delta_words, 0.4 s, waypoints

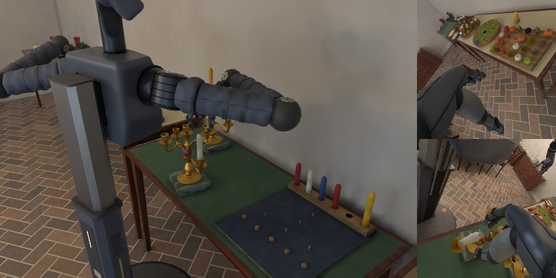R -41 538 1163, -5 100 2, -97 -5 25, 50, tips 15 14 124, 24 79 125, 7 80 125, -10 40 65, -21 39 59. L -642 466 1567, 0 100 0, 19 0 -98, 96, tips 15 12 123, 21 -106 124, 4 -106 125, -13 -107 122, -28 -104 102. Camera 889, -1 45 89, 100 3 0

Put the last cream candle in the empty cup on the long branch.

R right 96 up 14 away 9 tipaway 1 cw 20 tipleft 4 open 1t500500500i500500500m500500500r500500501l500501499 L right 0 tipaway 0
